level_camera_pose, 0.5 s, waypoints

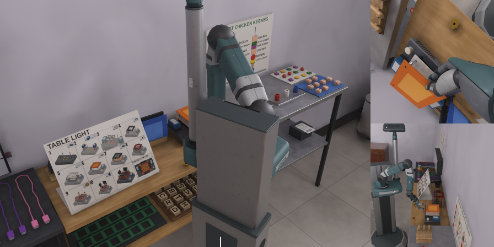R 46 915 1460, -48 10 87, 17 99 -2, 0, tips 16 41 123, 21 53 125, 5 52 124. Base. Camera 1033, -2 54 84, 100 3 0
R512729615452510587517599498000t500500500i500500500m500500500 B500500500

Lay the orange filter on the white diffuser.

R512730615452510587517598498000t507546468i497466478m500485491
